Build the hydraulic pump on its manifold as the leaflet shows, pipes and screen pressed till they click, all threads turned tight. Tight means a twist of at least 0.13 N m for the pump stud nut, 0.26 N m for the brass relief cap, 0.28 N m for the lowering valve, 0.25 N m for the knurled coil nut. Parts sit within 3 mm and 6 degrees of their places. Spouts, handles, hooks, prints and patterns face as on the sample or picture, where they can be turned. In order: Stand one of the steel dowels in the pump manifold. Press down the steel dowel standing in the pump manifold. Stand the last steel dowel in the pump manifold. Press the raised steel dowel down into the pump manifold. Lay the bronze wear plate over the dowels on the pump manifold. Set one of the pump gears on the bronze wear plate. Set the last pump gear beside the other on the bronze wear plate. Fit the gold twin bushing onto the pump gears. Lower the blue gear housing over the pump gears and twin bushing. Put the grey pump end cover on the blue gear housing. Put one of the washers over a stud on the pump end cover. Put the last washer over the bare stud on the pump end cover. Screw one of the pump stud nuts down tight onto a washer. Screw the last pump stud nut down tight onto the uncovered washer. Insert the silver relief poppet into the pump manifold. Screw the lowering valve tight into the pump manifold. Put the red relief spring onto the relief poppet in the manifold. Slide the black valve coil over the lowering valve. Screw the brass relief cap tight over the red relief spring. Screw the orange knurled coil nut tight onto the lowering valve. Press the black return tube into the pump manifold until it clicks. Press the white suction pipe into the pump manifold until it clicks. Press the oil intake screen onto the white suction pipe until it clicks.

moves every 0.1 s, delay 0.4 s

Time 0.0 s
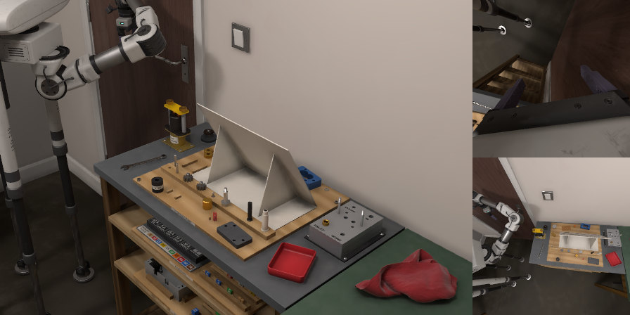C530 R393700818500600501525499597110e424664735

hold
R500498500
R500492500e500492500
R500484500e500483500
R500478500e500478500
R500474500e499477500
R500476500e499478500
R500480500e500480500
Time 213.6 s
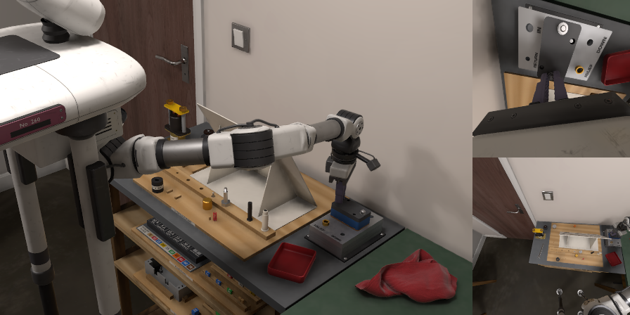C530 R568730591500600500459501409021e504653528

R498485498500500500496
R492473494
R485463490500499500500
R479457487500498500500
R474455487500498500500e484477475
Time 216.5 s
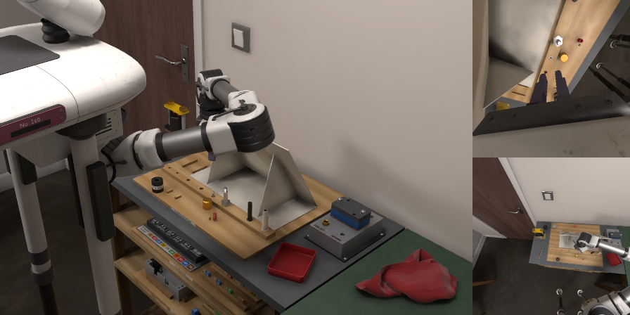C530 R480719623500600501476501403018e504649536

R500509500
hold
hold
hold
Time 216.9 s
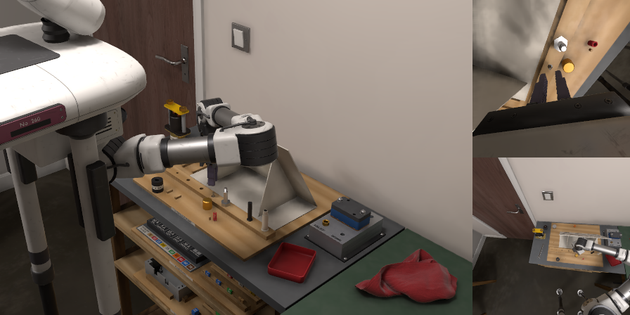C530 R479737623500600501477501403018e506658538

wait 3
R501503501499501500500
R501508502
R501512502
R500514500
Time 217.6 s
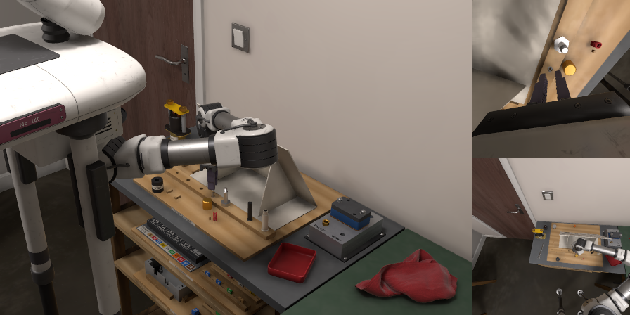C530 R479738623500600501477501403018e506658538

R500511500
R500507500
hold
R500501500
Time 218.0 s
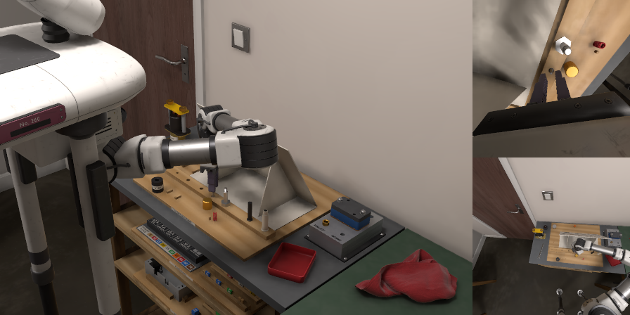C530 R480742624500600500476500403018e507660540

R500500500500501500483
hold
R500500500500500500500
hold
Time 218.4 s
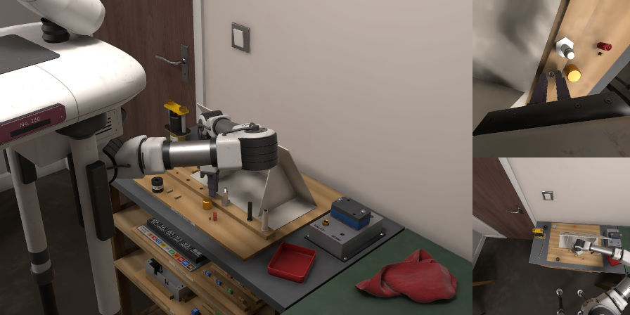C530 R480745623500600500476500403018e507661540

hold
hold
hold
hold
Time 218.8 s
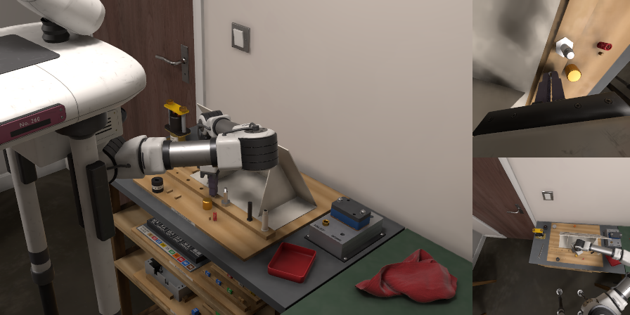C530 R480745623500600500475500403004e507661540

R500493500
R500484500
R500471499
R500461497500499500500
R503460492500496500500
R506464486500492500500
R514472476500488500500
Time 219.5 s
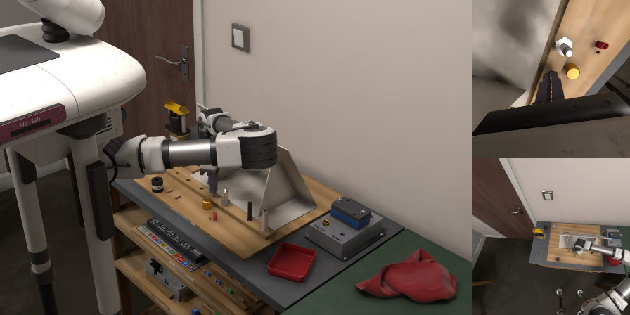C530 R480740623500600500475500403004e506657539

R523480466499484500500
R531484463500482501500e486502453
R535485463500482501500e485506456
R538484465500481500500
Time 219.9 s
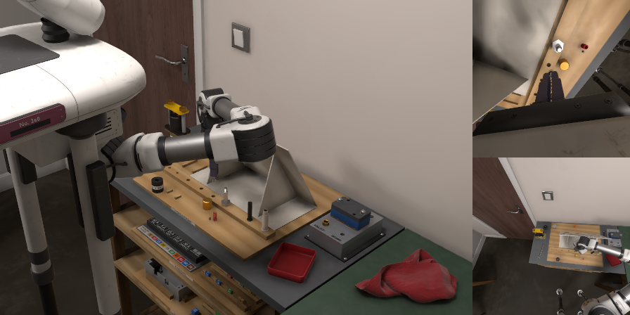C530 R482723619500600501484501401004e503649529

R539483466500481499500
R540484467500481499500
R542486469499480500500
R544487471499480500500
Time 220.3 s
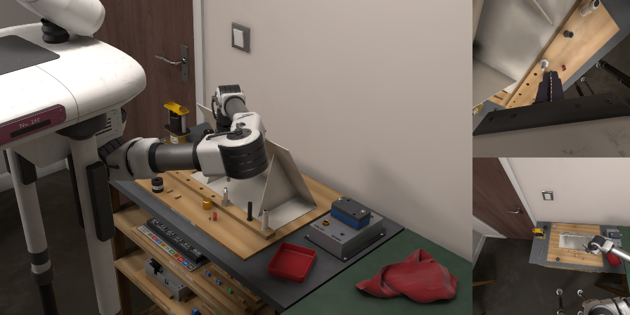C530 R496716602499600501511501401004e496651509

R545489473500481499500
R547494476500481499500
R549499479500481499500
R550508485500481500500
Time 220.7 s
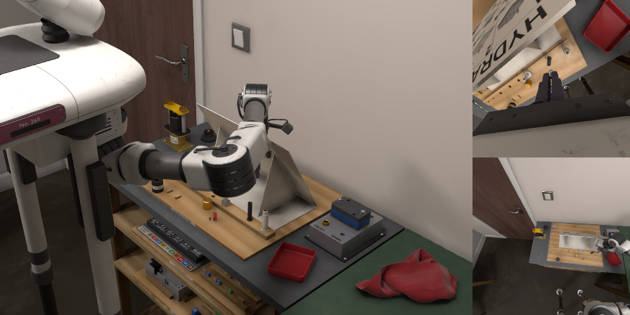C530 R514709588499600501539501408004e490652499

R550516492500481500500
R546526499500480499500
R540534504500481499500
R531537506500484499500
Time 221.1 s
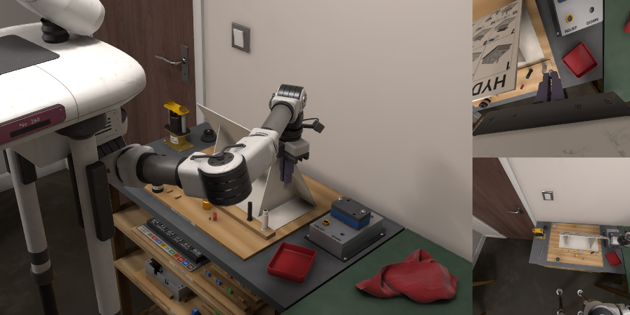C530 R534707577500600501563501423004e491656499

R521536507500488499500
R511529506500493499500
R504519503
R501509501
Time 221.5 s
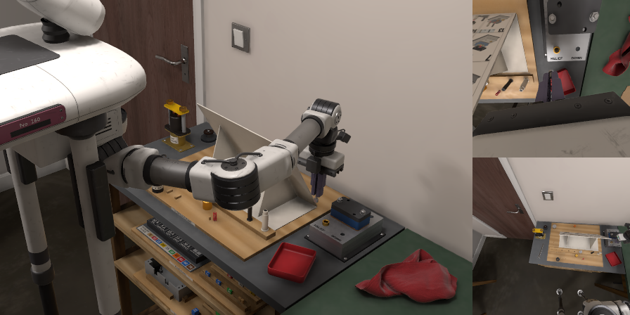C530 R553719576499600501582501443004e497664507

R500503501
hold
hold
hold
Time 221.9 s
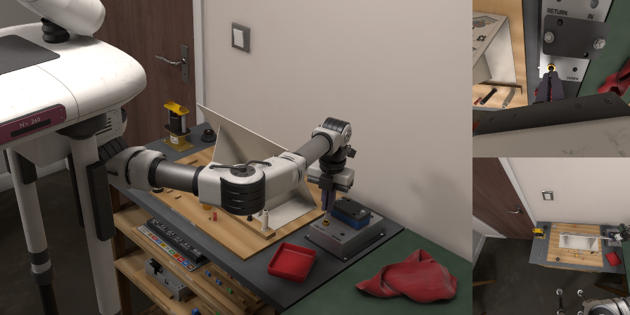C530 R558730578500600500587500451004e499668509

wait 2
R500501500
R500503500
R499504500
R499505500
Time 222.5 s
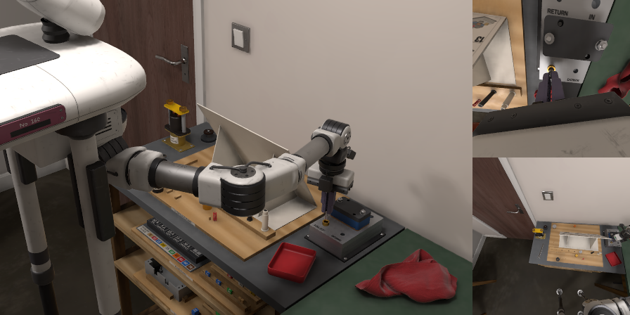C530 R557730578500600500587500451004e499668509

R500505500
R500506500
R500506500
R500500500
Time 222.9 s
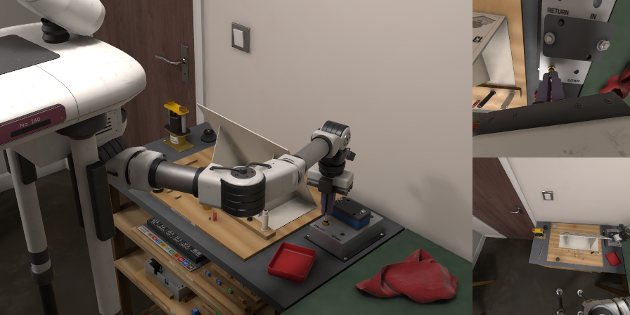C530 R557732578500600500587500451004e499669509

hold
hold
hold
hold
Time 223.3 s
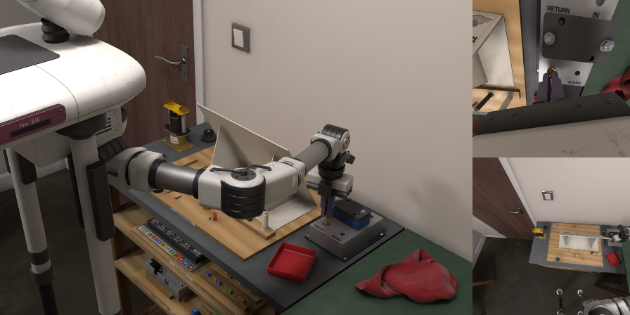C530 R557734578500600500587500451004e499670509

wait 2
R500501500
R500502500
R500503500
R500504500
R500504500
R500504500
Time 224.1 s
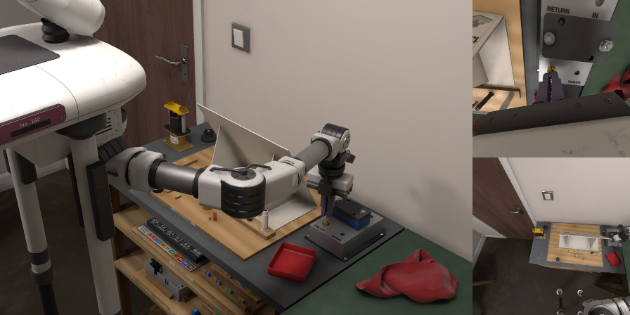C530 R557734578500600500587500451004e499670509

R500504500
R500503500
R500503500
R500504500
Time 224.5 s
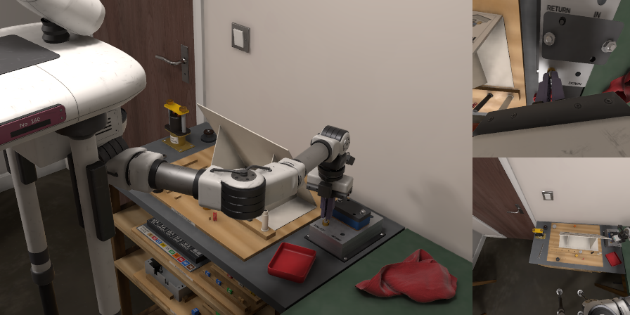C530 R557735578500600500587500451004e499671509

R500504500
R500504500
R500504500
R500503500
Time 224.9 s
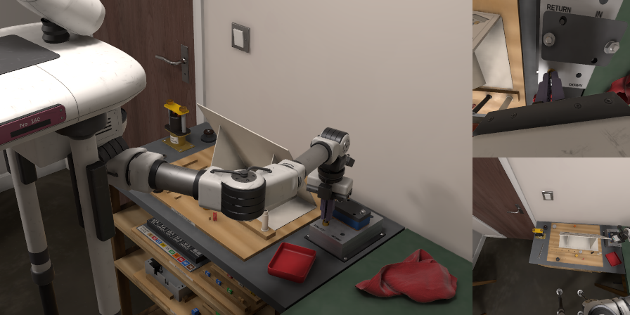C530 R557737578500600500587500451004e499671509

R500503500
R500504500
R500505500
hold
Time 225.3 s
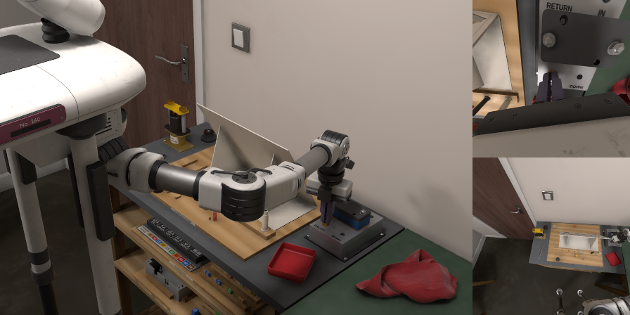C530 R557738578500600500587500451004e499672509

R500504500
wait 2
R501504500
R500504499
R499504499
hold
R498504500
R499504501
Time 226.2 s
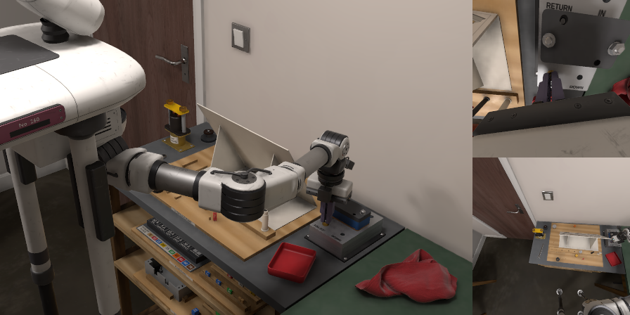C530 R557738578500600500587500451004e499672509

hold
R500504502
hold
R501504502
R502504502
R502504501
R502504500
hold
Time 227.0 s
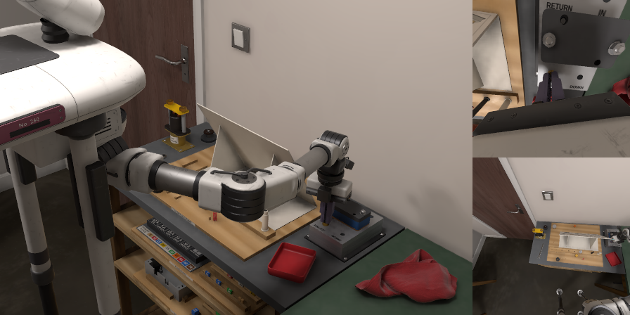C530 R557738578500600500587500451004e499672509

R501504499
R501503498
R501504497
R500504497
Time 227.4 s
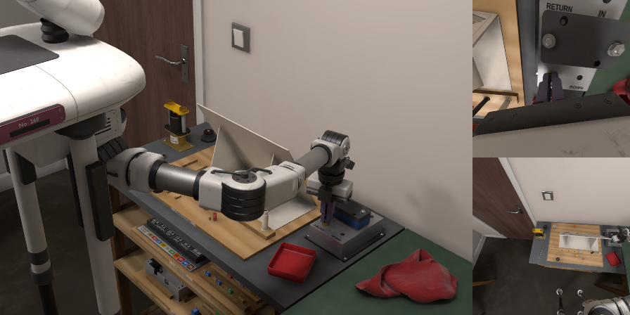C530 R558738578500600500587500451004e499672510

R499504497
R498504497
R497504498
R497504498
R497504499
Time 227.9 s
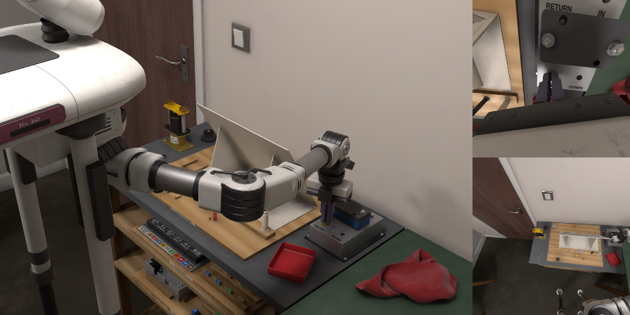C530 R558738578500600501587500451004e499672509

R497504500
R497504502
hold
R497504503
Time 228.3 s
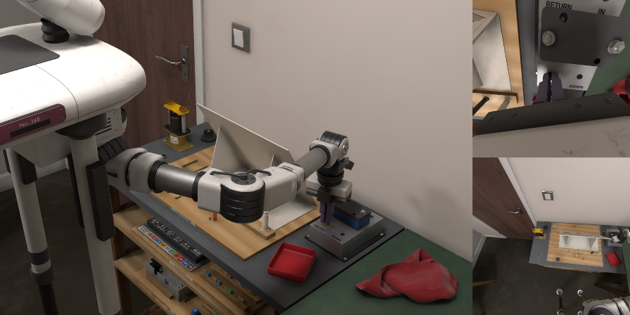C530 R557738577501600501587500451004e498672508

R498504504
R498504505
R499504506
R500504506
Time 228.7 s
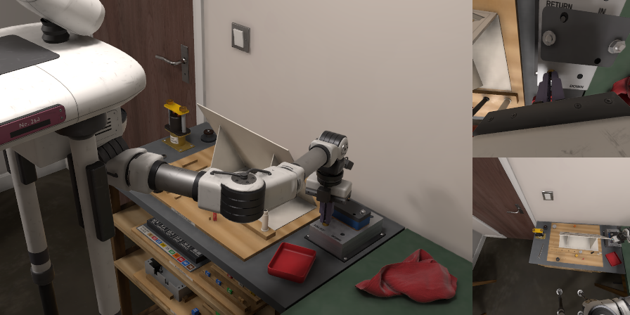C530 R557738578501600500587499450004e498672509

R500504506
R500504504
R501504503
hold
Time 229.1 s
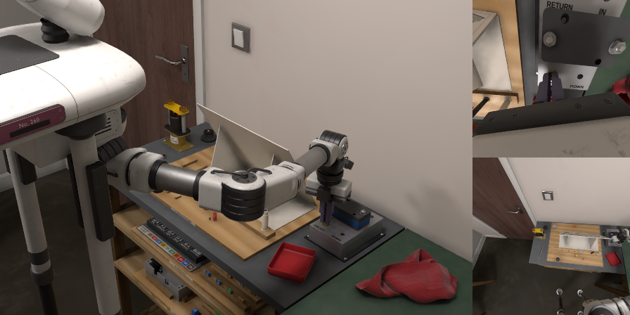C530 R557738578500600499587499450004e499672510

R502504502
R502504500
R503504500
R503504499
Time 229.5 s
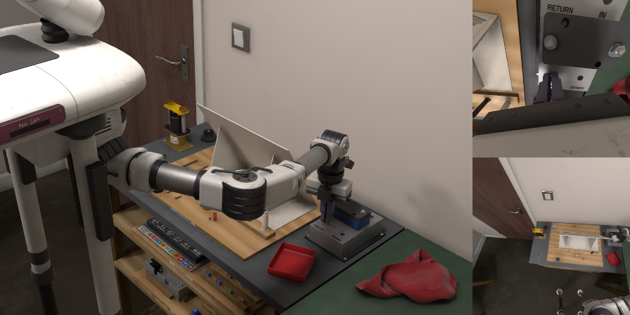C530 R557738579500600499587500451004e499672510

R503504497
R502504496
R502504495
R502504493
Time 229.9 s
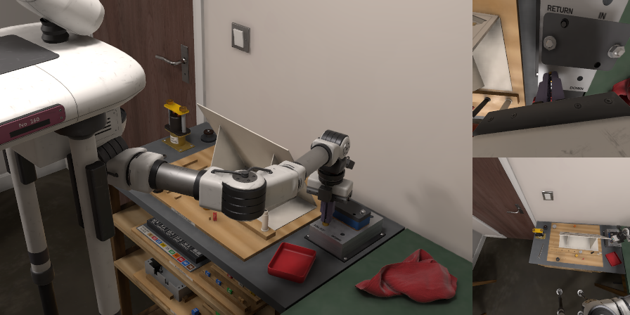C530 R558738579499600500587501451004e499672510

R501504493
R500504493
hold
R501504494
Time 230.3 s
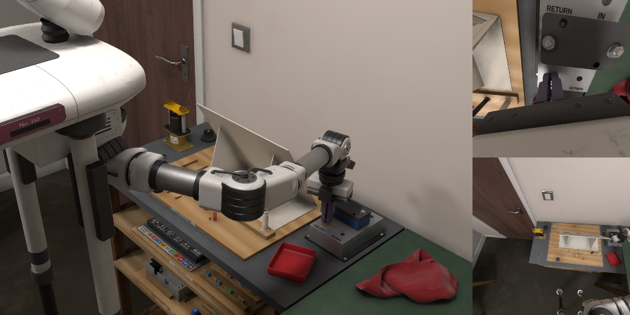C530 R558738578499600501587501451004e499672509

R500504494
R500504495
R499504496
R499504498
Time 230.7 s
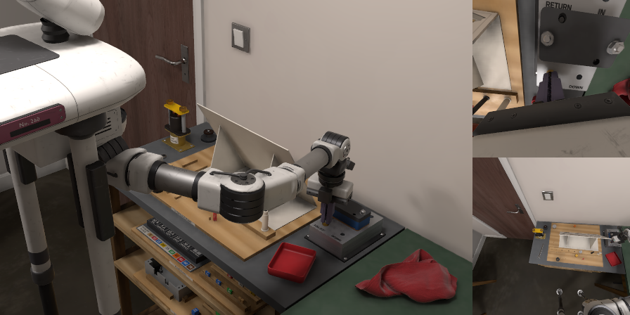C530 R557738577500600502587501451004e498672508

R500504499
R500504500
R501504501499500500500
hold
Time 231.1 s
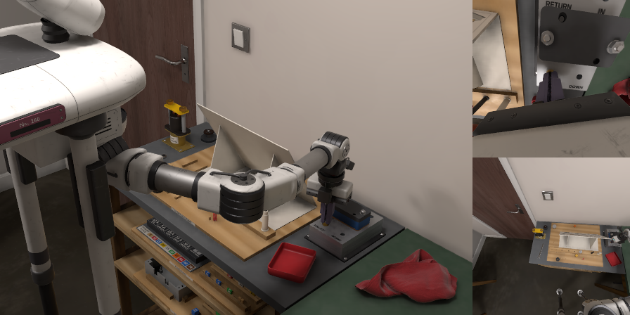C530 R557738577500600501587500451004e498672508

hold
R500504501
hold
R499504502
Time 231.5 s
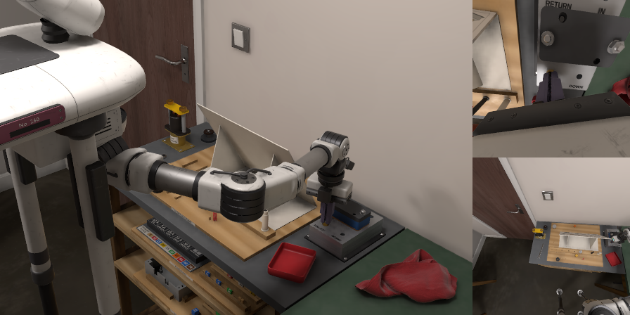C530 R557738577500600500587500451004e499672509

hold
R498504503
hold
R498504504
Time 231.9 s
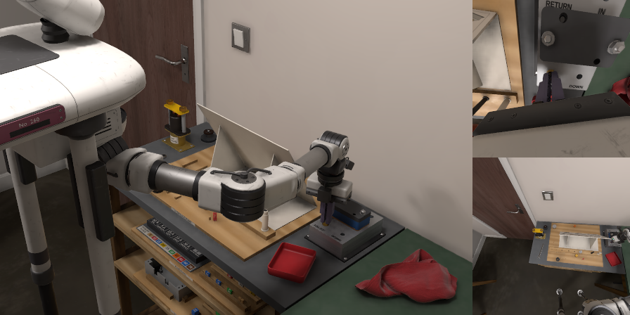C530 R557738577500600500587500451004e499672509

R497504505
R498504506501499501500
hold
R498504506
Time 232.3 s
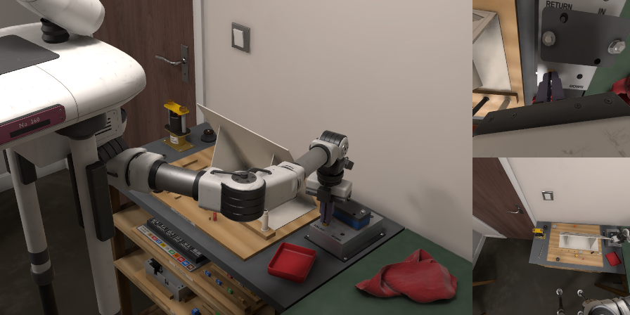C530 R557738578501600499587499451004e499672509

R498504507
R498504507
R500501500500500500500
hold
